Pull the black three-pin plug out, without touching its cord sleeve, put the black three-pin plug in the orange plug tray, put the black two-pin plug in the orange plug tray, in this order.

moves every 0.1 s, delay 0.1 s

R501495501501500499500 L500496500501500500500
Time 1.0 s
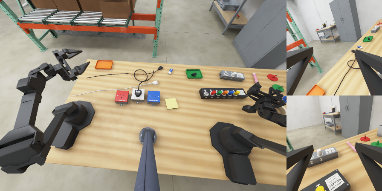C560 R667619337547508588588500453066 L429591355580508560553540425066

L501497500500500499500
L504498500499501497500
R501495501 L508500499498501495500
L511503499496502493500
L514506498494502492500
L517507497492503491500
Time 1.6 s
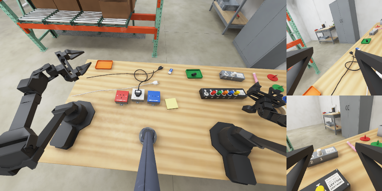C560 R667619337546508588588499453066 L432592355581506558553536423066

L521510497489503490500
L524513497486504490500
L527516498483504491500
L529519498480503492500
L531521498478502494500
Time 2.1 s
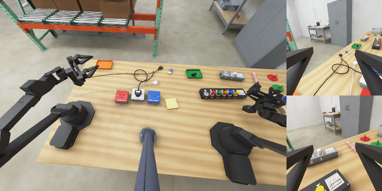C560 R667619337546508588588499453066 L441597353585506553552515416066

L532522497477501496500
L532522496477499499500
L533522496477498501500
L534520497478496504500
L535517498479495505500
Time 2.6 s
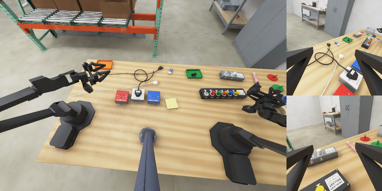C560 R667619337546508588588499453066 L454607351585520548551486415066

L535516499480492507500
L536516500481491509500
L535516499482489511500
L533516498483488512500
L531515497485487512500
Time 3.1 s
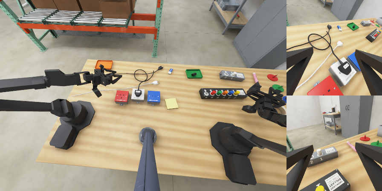C560 R667619337546508588588499453066 L467617350575545548563472428066

L530515496486486512500
L529514496488485512500
L527514496489485513500
L525514496490485513500
L524514495490484513500
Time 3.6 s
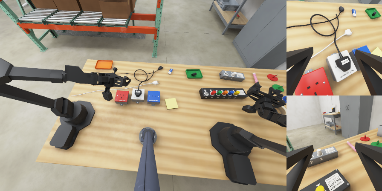C560 R667619337546508588588499453066 L477625348554567551581474447066

L523514494491484512500
L522514494491483512500
L521515493492483512500
L519515492492483513500
L517515491493484512500
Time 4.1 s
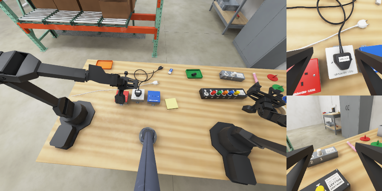C560 R667619337546508588588499453066 L485634346528582551595487470066

L514514491493485512500
L513513491494486509500
L512513491494489506500
L511509492495492503500
hold
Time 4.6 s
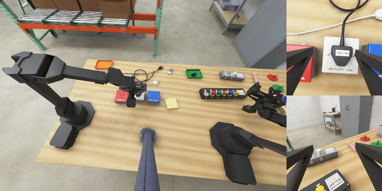C560 R667619337546508588588499453066 L489641343505589546599500490066

hold
hold
L505496500
L507503501502502498500
L510511501504503497500
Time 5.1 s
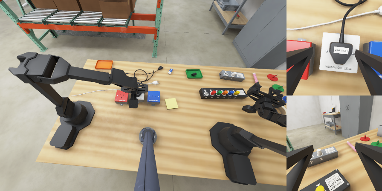C560 R667619337546508588588499453066 L489643342502590544600502492066

L510518501504504497500
L508523500
L505522500502503499500
L503518500
L502514500
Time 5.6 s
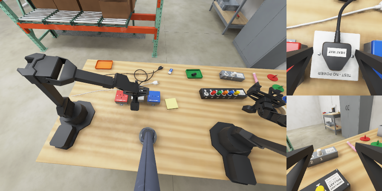C560 R667619337546508588588499453066 L492651342505588547599500489066

L502510500501501499500
hold
hold
L501504500500501500460
L501504500500501500460
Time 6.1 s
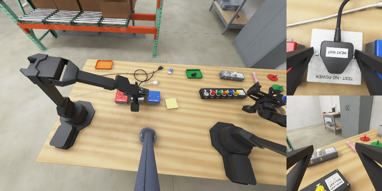C560 R667619337546508588588499453066 L492653342506587548599499489063

L500504500500501500460
L499505500500500501460
L499505500499500501490
L499505500499500501490
L499505500499500501490
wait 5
L503491503502501498500
L508479506504501495500
L511471507505501494500
L513466508505502493500
L514462509
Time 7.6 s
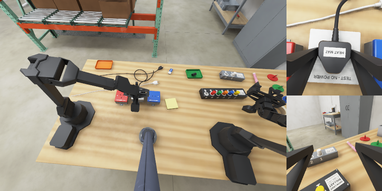C560 R667619337546508588588499453066 L493653342507587549599499488049

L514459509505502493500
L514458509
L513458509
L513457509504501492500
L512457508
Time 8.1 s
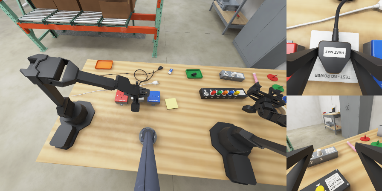C560 R667619337546508588588499453066 L493652342506587550599500488049

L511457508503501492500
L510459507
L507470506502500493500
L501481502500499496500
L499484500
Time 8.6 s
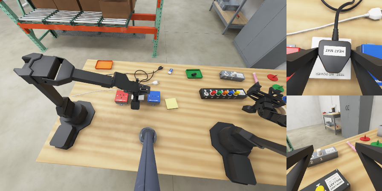C560 R667619337546508588588499453066 L494645343508586551599498487049

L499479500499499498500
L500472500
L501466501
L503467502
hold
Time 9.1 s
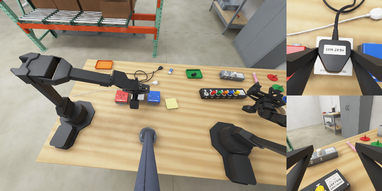C560 R667619337546508588588499453066 L493642343506587550599500487049

hold
hold
L502478505501501496500
L499474507501503496500
L498469510503505494500
L496467511505506492500
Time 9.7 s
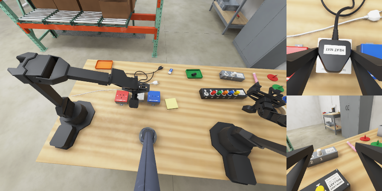C560 R667619337546508588588499453066 L492639343507587549599500486049

L495468512507508490500
L494467514509510489500
L491465519512511488500
L487463524514512487500
L482462529516514486500
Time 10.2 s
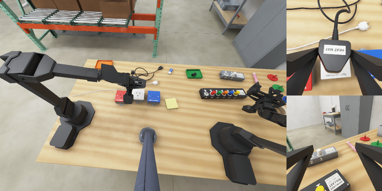C560 R667619337546508588588499453066 L490630347520581555597493475049

L477463534518515486500
L472465538519515488500
L467469542521515490500
L461474547521515493500
L457479550521515495500
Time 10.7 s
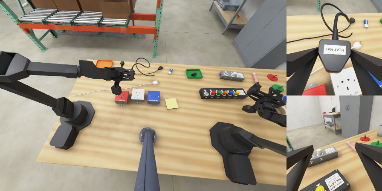C560 R667619337546508588588499453066 L481620361542563565588487455049

L453484551519514499500
L451489550517513503500
L456493544513511505500
L461496538510509505500
L466497532507508505500
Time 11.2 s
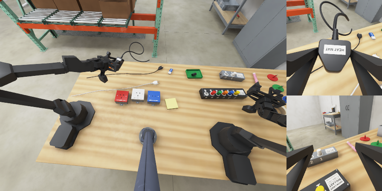C560 R667619337546508588588499453066 L463617381554548569579501438049

L466499533505509507500
L462503537502510510500
L459506542501513513500
L457507545500515516500
L458510544497516515500
